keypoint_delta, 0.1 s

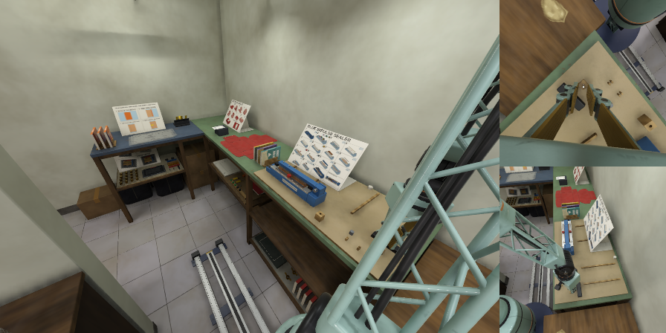R 517 570 388, 0 100 1, -95 0 31, 23. Base. Camera 648, 0 53 85, 100 0 0

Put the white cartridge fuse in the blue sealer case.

R500500500500500500500500500 B500500500
